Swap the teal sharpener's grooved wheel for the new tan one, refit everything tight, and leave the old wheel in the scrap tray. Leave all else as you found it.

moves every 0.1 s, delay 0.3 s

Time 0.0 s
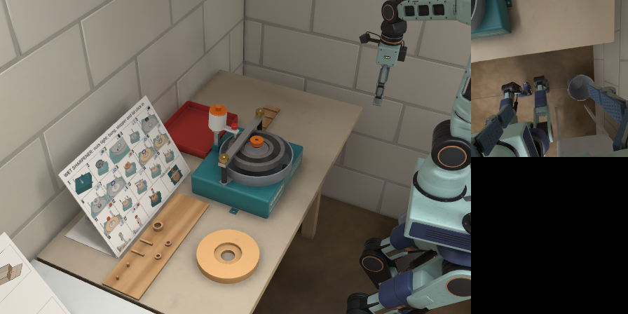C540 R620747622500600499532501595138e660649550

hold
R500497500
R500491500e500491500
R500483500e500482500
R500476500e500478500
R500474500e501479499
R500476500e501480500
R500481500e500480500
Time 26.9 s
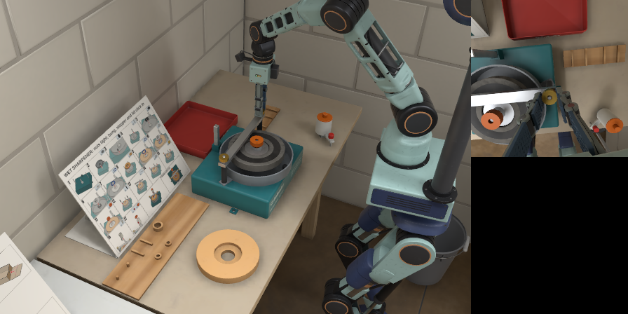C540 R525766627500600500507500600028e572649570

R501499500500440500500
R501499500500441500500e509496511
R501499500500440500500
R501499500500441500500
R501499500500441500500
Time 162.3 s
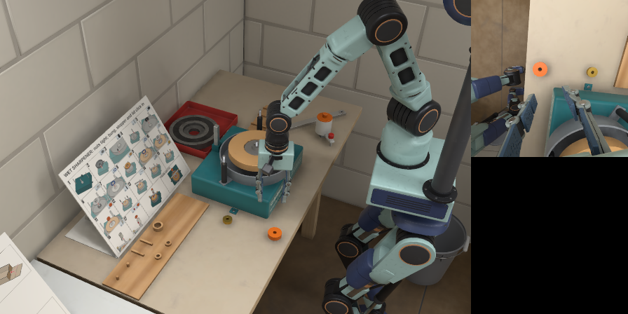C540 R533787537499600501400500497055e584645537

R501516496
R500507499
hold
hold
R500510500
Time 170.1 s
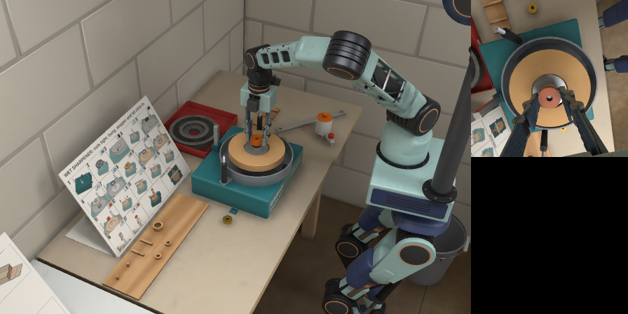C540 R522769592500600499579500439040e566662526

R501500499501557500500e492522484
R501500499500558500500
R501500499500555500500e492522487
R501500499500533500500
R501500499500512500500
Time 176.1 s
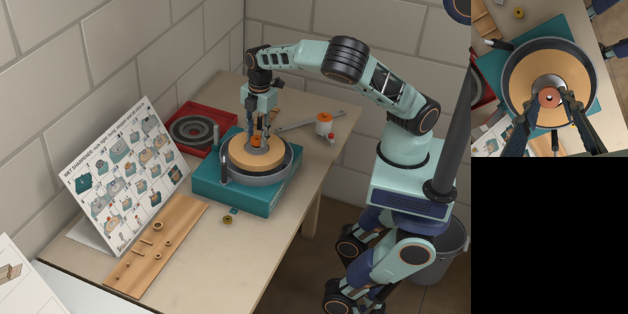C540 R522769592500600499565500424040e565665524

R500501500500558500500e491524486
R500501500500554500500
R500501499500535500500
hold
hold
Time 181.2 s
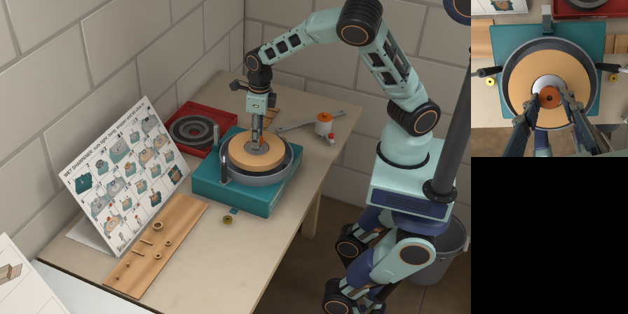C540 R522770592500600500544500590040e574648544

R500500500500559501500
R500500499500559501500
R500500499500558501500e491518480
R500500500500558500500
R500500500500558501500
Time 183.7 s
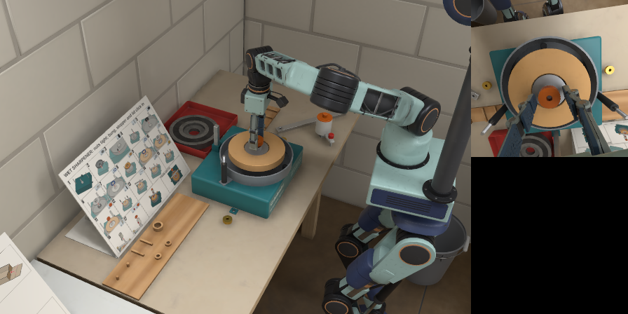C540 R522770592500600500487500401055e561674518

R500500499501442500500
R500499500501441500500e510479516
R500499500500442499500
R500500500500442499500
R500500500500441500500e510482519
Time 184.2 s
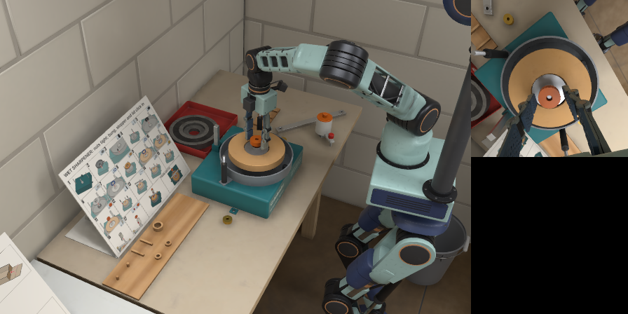C540 R522770592499600500583501444055e566662526

R501499500500442500500
R500500500500441500500
R500500500500442500500e510486520
R500500500501442500500
R500500499501441500500
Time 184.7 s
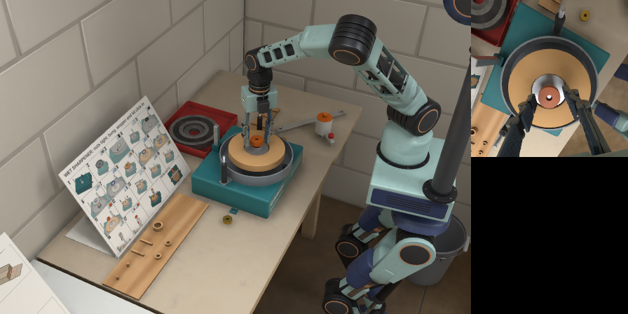C540 R522770592500600500587500549055e571652537

R500499500500442500500e508490519
R500499501500443499500
R500500500500443499500
R500500500500441500500
R500500500500442500500e507494515
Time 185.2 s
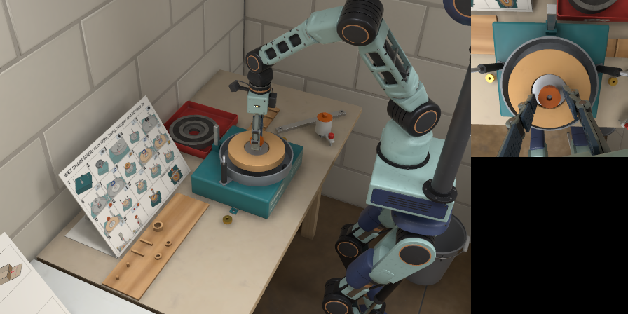C540 R522770592500600500496500600055e576647548

R500500499500443500500
R499500499501445500460
R500500501500466500460
R501500500500488500460
R500500500500499500460
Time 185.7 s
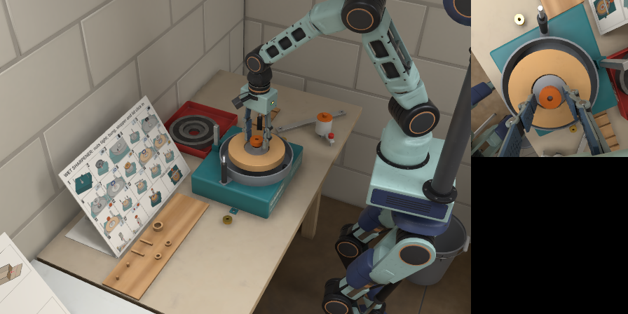C540 R522770592500600500410500543054e580643557

R500500499500501500490
R500500499500501500490
R500500499500504500490
R500500499500524500500
R500500499499547501500e495503486
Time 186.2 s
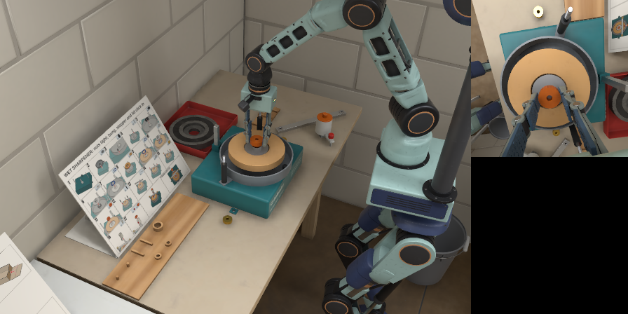C540 R522770592500600500406500533040e580643558

R500500499499557501500
R500500499500559500500
R500500499500559500500
R500500499500559500500e492508480
R500500500500559500500
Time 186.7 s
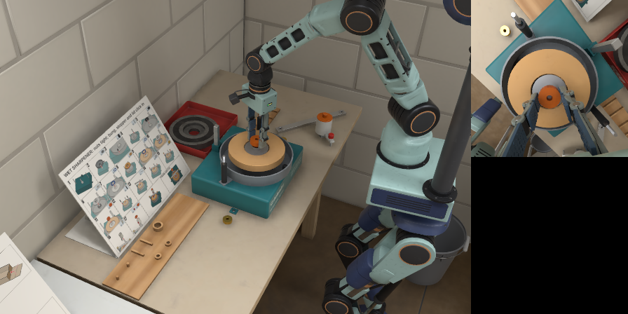C540 R522770592500600500457500590040e577645552

R500500500500559500500e491511479
R500500500499559500500
R500500500500558501500e491513479
R500500500500558501500
R500500500499559501500
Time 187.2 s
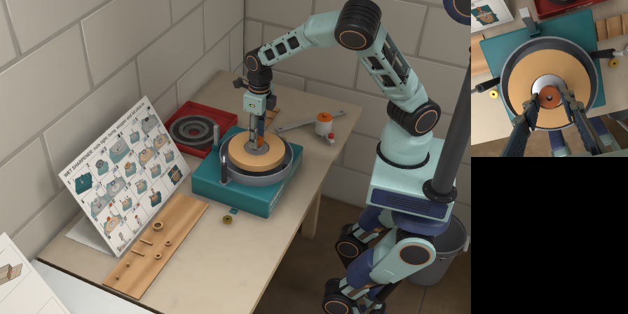C540 R522770592500600500562500578040e573650541

R500500500499560501500e490517479
R500500500500559501500
R500500500500558501500
R500500500500558501500e491520480
R500500500501559501500
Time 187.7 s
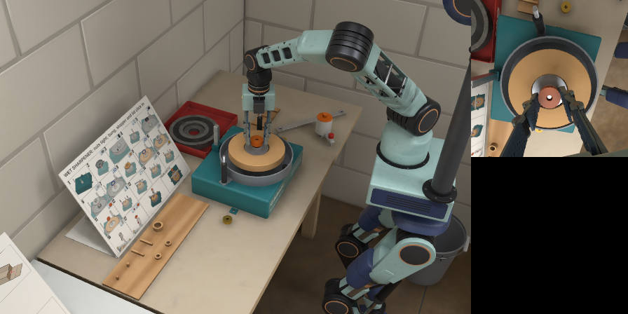C540 R522770592500600500598499479040e568659530

R500500500501558500500
R500500500501558501500e492521483
R500500500501558501500
R500500499501559500500e492523485
R500500499500554500500
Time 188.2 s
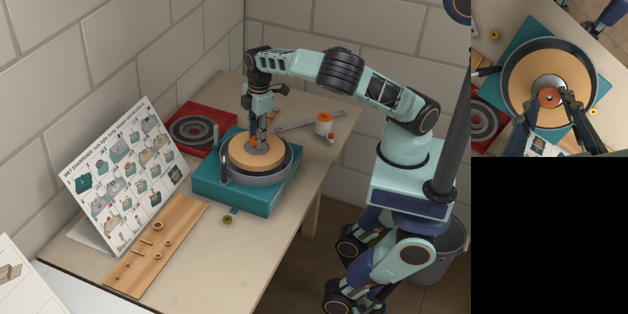C540 R522770592500600499526499403040e562670521

R500500499500534500500
hold
hold
hold
R500500499500500500514
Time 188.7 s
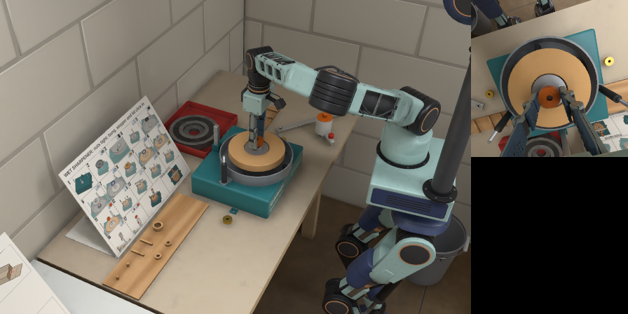C540 R522770592500600500453499412040e560678516

hold
hold
hold
hold
hold
R500500501501486500500e502498500
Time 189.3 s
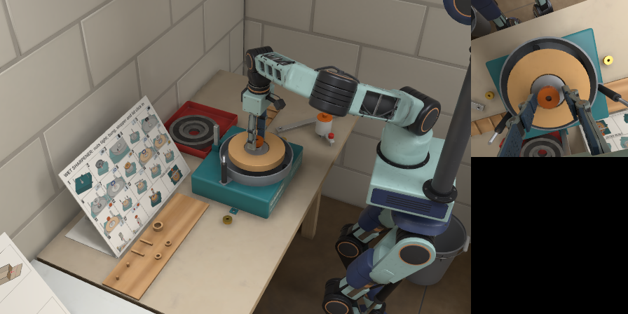C540 R522770592500600500453499412055e560678516

R500500501501463500500
R501500500500447500500e507482510
R501500500500442499500
R500500500500441499500
R499499500500442500500e509479514
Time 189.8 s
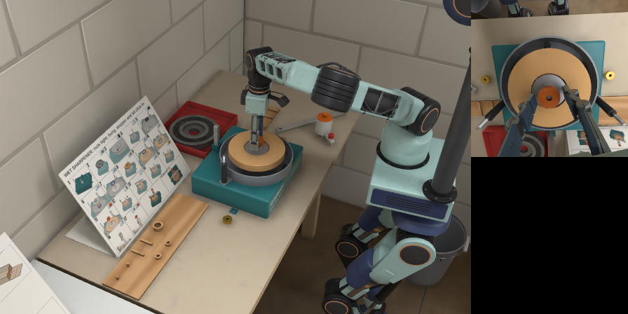C540 R522770592499600500498500400055e561673518

R500499500500441500500
R501500500501441500500
R500500500500441500500e510480518
R500500500500441500500
R500500500500442500500
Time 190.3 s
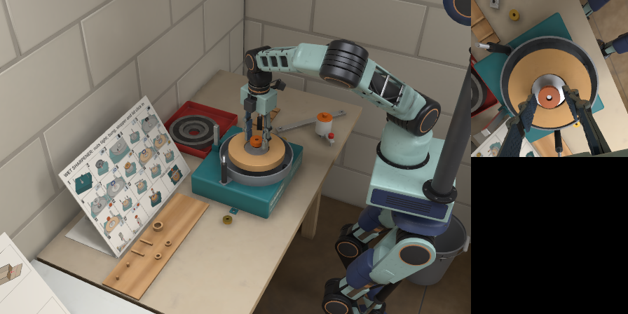C540 R522770592500600500588500453055e567661527

R500499500500443500500e509484519
R500499500501441500500
R500500500501441500500
R500500500500442499500
R500499500500442499500e508490519
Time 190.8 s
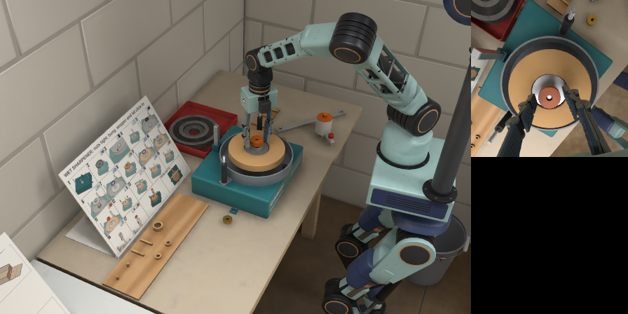C540 R522770592500600500581500558055e572652538

R500500500500442500500
R500500500500442500500
R500500501500441500500e507492517
R500500500501441500500
R500500499501442500500
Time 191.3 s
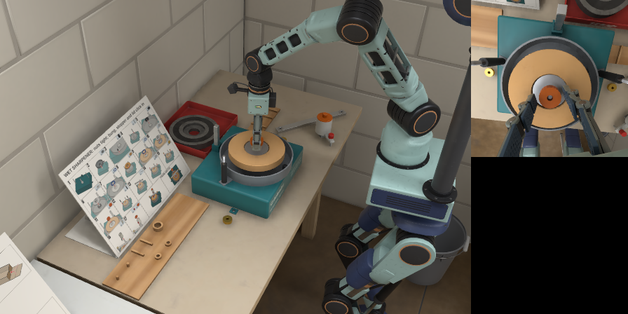C540 R522770592500600500485500599055e576646549

R500499500500442500500
R500500500500454500460e504497511
R500500500500479500460
R500500499500495500460
hold
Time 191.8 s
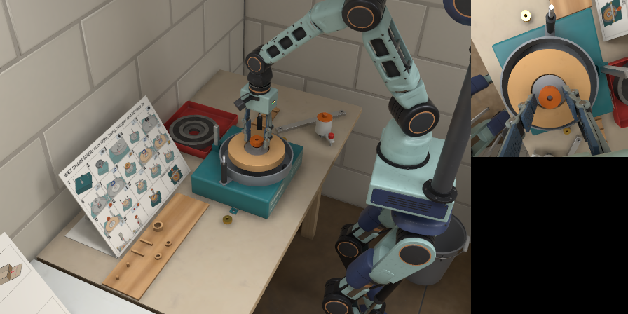C540 R522770592500600500407500537055e580643558

hold
R500500500500500500460
R500500500500500500490
R500500500500500500490
R500500500500514500490
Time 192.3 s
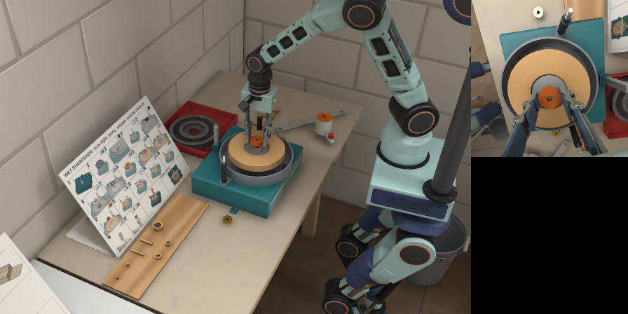C540 R522770592500600500406500533041e580643558

R500500500500537500500
R500500500500553500500
R500500500499558500500e493506482
R501500500499559500500
R501500500500558500500
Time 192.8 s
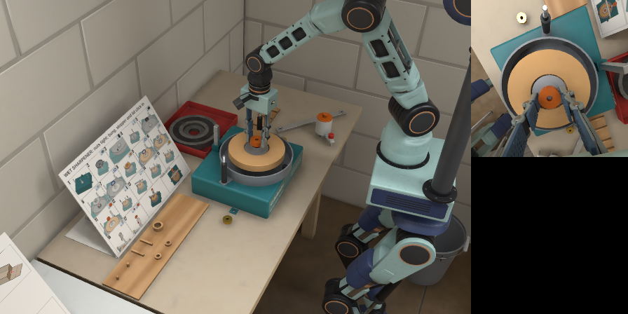C540 R522770592500600500431500572040e578644554

R501500500499559500500
R501500500499559500500e490510480
R500500500499558500500
R500500499499558500500
R500500499499558501500e491514479
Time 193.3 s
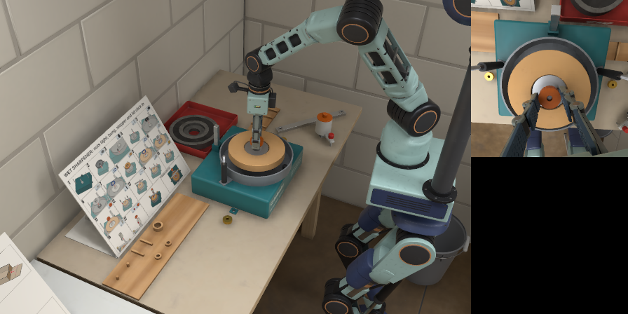C540 R522770592500600501534500594040e574648544

R500500499499558501500
R500501499499558501500
R500501499499559501500e491517480
R500501499500558501500
R500501499500559501500
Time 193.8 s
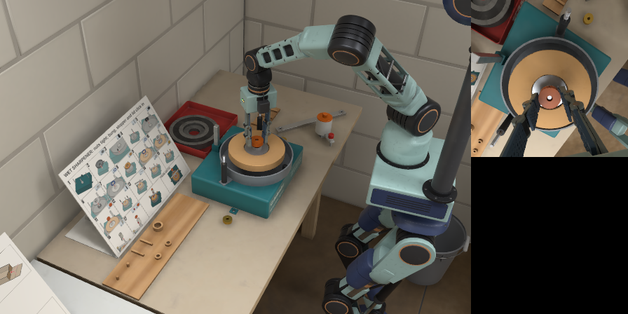C540 R522770592500600500599500512040e569656533

R500501499500559501500e491520481
R499501499500559501500
R499501499501558501500
R499501499501559501500e491524483
R499501499501558500500
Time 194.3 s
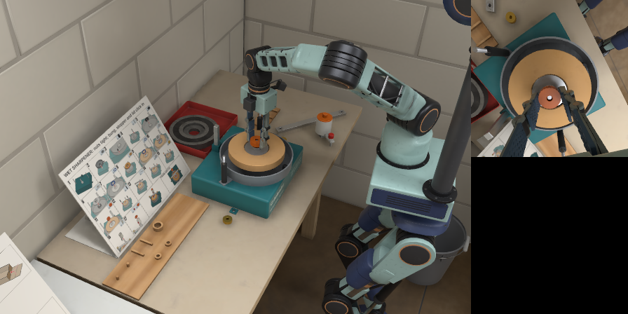C540 R522770592500600499556499417040e564667523

R499501500501558500500
R499501500501546500500e495518490
R500501499500525500500
hold
hold
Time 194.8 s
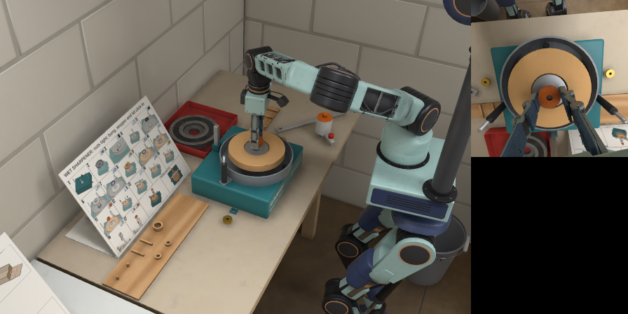C540 R521770592500600500458500409040e559678517

R501501499500502500515
hold
hold
hold
hold
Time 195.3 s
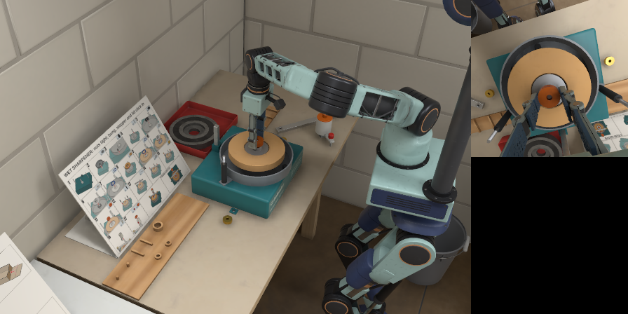C540 R522770592500600500454500411049e560678516

hold
R500500500500478500500
R499500501500455500500e505484508
R500499501500447500500
R500499500500447500500e507481511
R500500500500446500500
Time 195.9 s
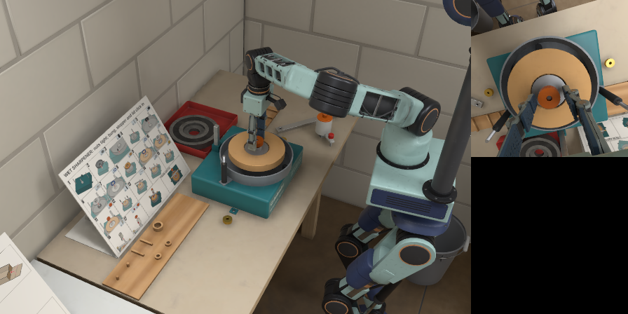C540 R521771592500600500475500403055e561675518

R499500501501449500460
R499499501501469500460
R500499500500489500460
R500500499500498500460
R499500501500500500490
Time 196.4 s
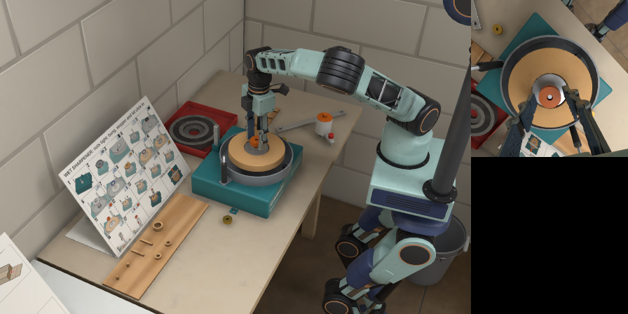C540 R521770592499600500564500423051e564665524

R499500501500501500490
R499500501500504500490
R499500501500523500500e495511492
R499500501500544500500
R499500501500553501500
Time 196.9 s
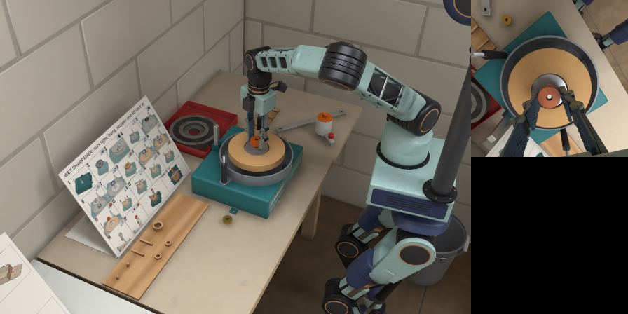C540 R522770592500600500567500426040e564665524

R500501501501558501490e492522485
R500501501500559501490
R500501500500553500460e492521490
R500501500500534500500
R500500500500512500500
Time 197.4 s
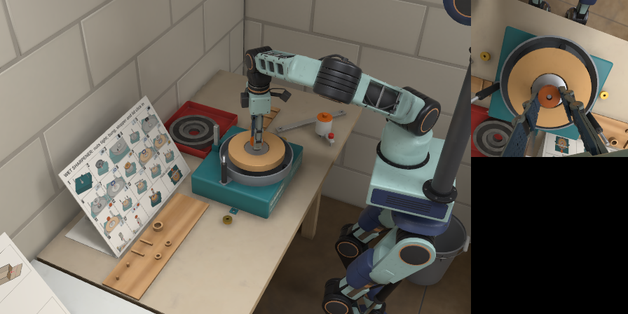C540 R521770592500600500492500400041e560675518

hold
R500500499500503500500
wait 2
R500500499500503500515
hold
R500500500
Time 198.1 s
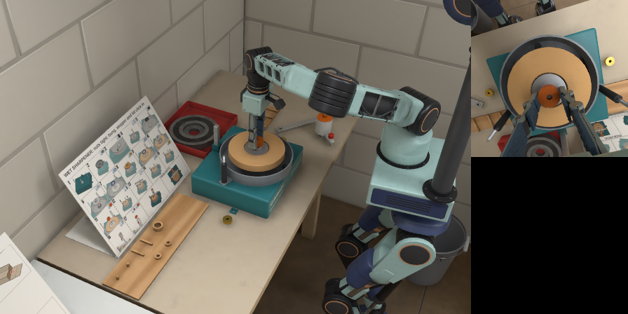C540 R521770592500600500456500410039e559678516

hold
R500498501
R500488500
R502477502
R507474510500498500500
